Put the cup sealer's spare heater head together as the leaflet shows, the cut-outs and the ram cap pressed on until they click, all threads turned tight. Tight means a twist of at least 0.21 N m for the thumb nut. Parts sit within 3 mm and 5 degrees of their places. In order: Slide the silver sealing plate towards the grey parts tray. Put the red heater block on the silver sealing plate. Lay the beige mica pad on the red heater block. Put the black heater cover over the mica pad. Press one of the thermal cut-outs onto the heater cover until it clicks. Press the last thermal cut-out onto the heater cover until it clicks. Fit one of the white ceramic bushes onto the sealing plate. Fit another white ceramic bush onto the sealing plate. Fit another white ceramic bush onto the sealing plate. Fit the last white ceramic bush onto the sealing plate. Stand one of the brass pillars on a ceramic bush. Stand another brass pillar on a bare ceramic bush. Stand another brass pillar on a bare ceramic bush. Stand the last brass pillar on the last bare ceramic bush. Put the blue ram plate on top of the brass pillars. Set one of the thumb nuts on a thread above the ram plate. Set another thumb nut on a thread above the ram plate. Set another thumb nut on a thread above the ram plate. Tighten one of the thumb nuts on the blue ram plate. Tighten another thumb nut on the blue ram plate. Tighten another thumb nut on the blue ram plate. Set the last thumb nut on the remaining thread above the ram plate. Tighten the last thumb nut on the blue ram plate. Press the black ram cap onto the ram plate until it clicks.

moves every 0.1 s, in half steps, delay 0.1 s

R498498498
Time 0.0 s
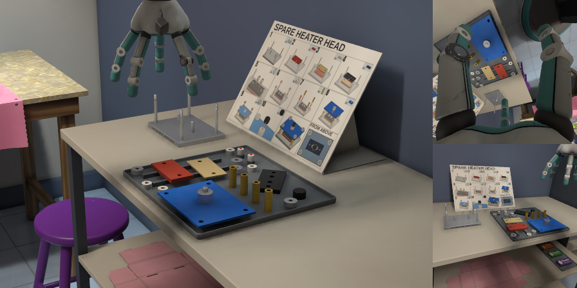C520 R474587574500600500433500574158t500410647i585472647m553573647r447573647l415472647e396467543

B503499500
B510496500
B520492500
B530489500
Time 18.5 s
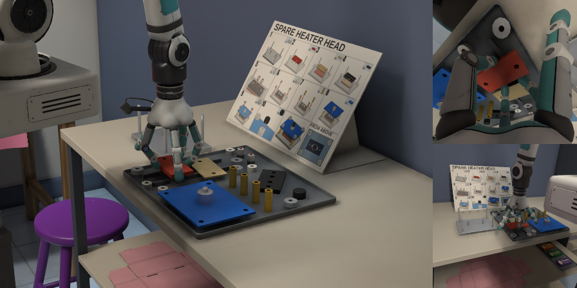C520 R475644619500600500587500550056t500465646i600467639m521530646r479530646l398467638e452484593

R496418536i494502503l507502504
R496424562i494502504l507502504
R495440582i494502504l506502503
R496458598i495502503l505501503
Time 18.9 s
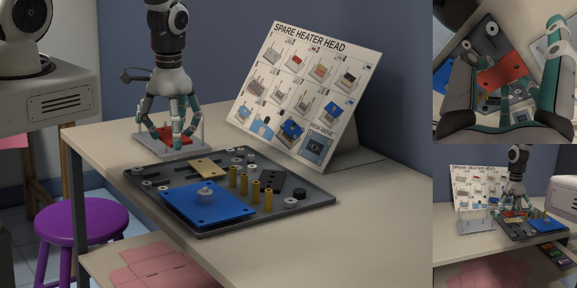C520 R474628630501600500587499550056t500465646i595469642m521530646r479529646l406470642e442477590

R494472603i498501501l504501502
R494486605
R494500605500498500500i499500500m496489496
R494518603
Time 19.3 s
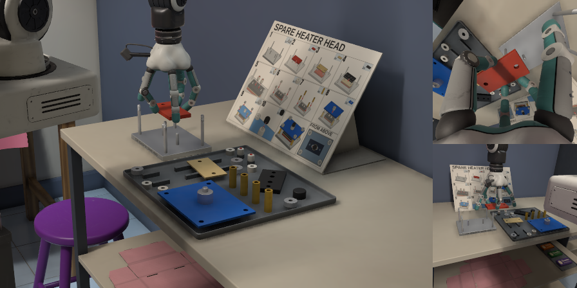C520 R473623652500600499587500550056t500465646i592470644m521530646r479529646l410471645e441482599

R494534595502498500500
R496552568i498500501
R498562540
R499554514
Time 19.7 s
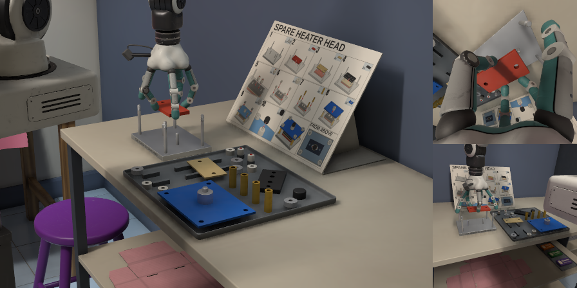C520 R471632671500600499586500551056t500465646i590471645m521529646r479529646l410471645e442494611

R500538500
R500520496
hold
hold
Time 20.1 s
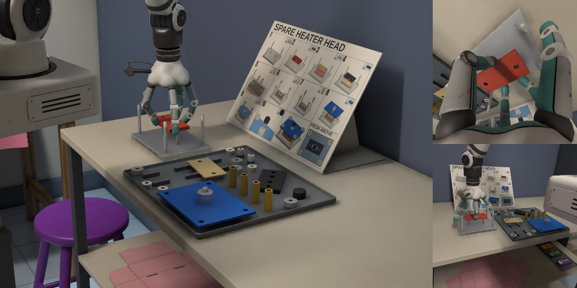C520 R471640672500600500586500551056t500465646i589471645m521529646r479529646l410471645e443498614

hold
Rm496488496r504489496
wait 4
R500502498
R500508500
R500514500
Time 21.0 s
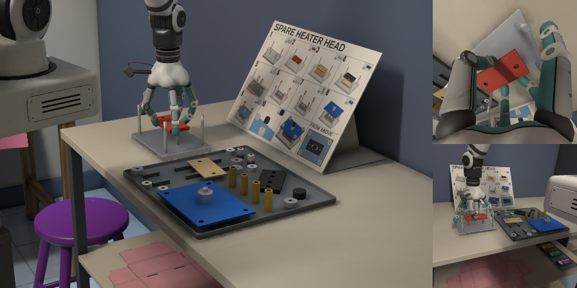C520 R471641672501600500586500551056t500464646i589471645m521529646r479529646l410471645e444498614

R500516498
R500524498
R500530496
R500528496t500514495m496488496r503488496
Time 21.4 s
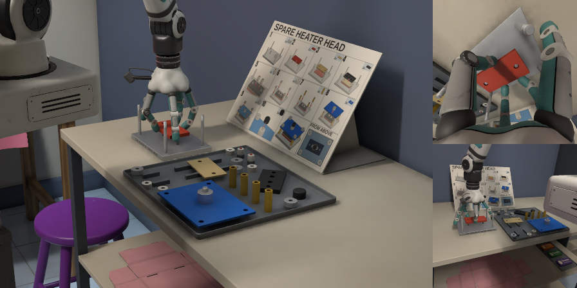C520 R471646672500600500586500551056t500464646i589471645m521529646r479529646l410471645e445502617

R502518498
R500508498
hold
hold
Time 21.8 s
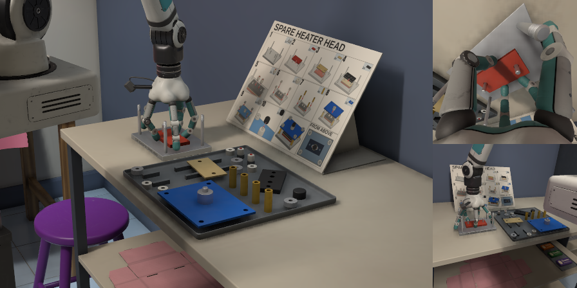C520 R471650672500600500586500551056t500464646i589471645m521529646r479529646l410471645e445504618

Rt500507498m498494498r502494498
Rt500499500m499500500r500499500
Rm500501500r500501500
Rm501501500r499501500
Rt500500499
Rt500499500m501501500r499501500
Rt500496500m503503500r497503500
Rt500496500m504503500
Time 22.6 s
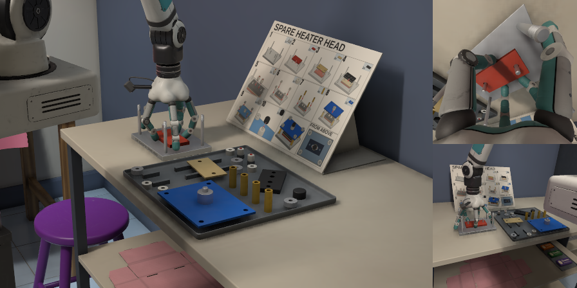C520 R471650672501600500586500551061t500461647i589471645m522531646r477531647l410471645e445504618

Rt500497500m504503500r498502500
Rm501501500
R500486498t500501500
R500464498
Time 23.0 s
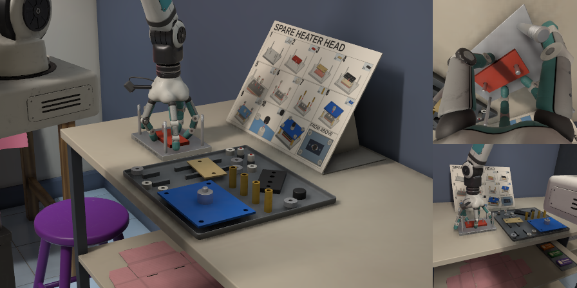C520 R471649672501600500586500551067t500458647i589471645m525534646r475533647l410471645e445504617

R500436496500498500500i511497494l490497494
R502412494t500499500i516495490l484495491
R507408484500492500500t500499500i517495489
R516420465500478500500i512496491l489496492
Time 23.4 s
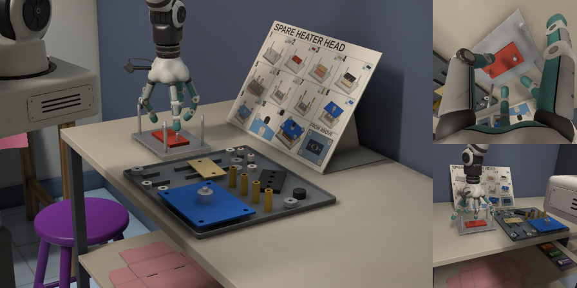C520 R472633671501600500585499553067t500458646i603467637m525534646r475533647l397467637e442493610

R525444450500468502500i509497493l492497493
R529468444498462502500i506498495l493498494
R531488442498462500500
R529498442500462500500r500501500l497499498
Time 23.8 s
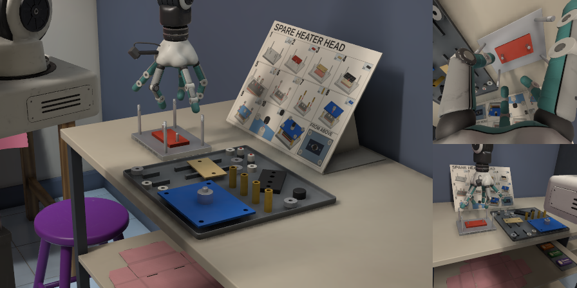C520 R478625660500600500568500574067t500458646i612464630m525534646r475533647l388464630e444486602

R529504440500462500500
R529510440500462500500
R529514442500462498500
R529516442500460498500
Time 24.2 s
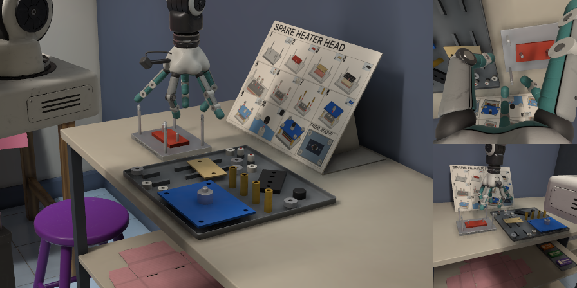C520 R484627648500600500544500590068t500458646i612463630m525534646r475534647l389464631e447484597

R529520440500460500500
R529524440500462500500l498499498
R529526440498462500500
R529528442500462498500
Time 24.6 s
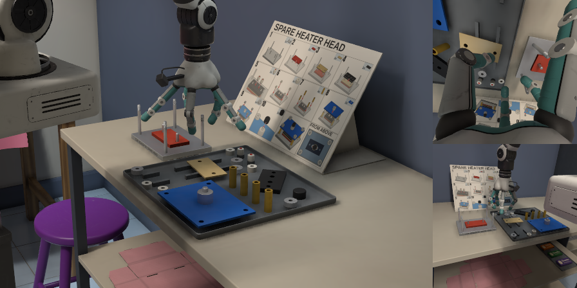C520 R491632636500600500516500599068t500458646i612463630m525534646r475534647l388463630e453485594

R527532444500464500500l499500499
R525534448500466500500
R522532459500474498500
R512530471500482498500
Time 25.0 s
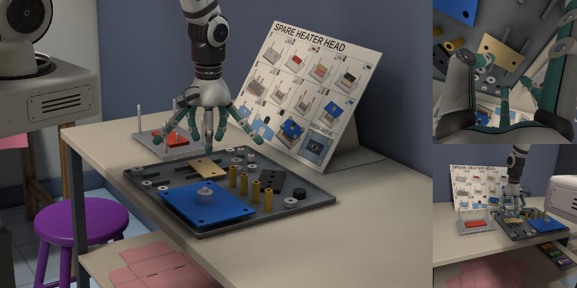C520 R496640626500600500492500600068t500458646i612463630m525534646r475534647l388464630e460488592

R505522484500490500500
hold
hold
R500498498
